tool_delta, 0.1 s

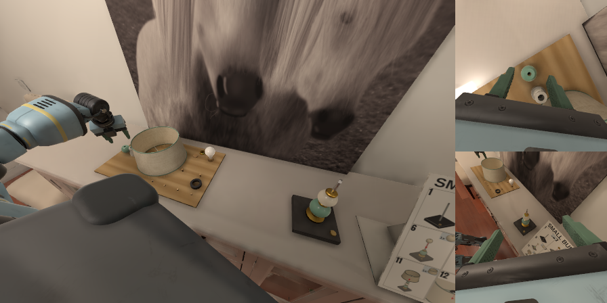R 415 40 22, -40 56 73, 71 -31 63, 110. L -497 414 575, -17 91 37, 89 -1 45, 60. Base. Head 35 41. Camera 507, 0 65 76, 100 0 0

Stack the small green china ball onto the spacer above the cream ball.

R500500500 L498500518500500500500 B500500500
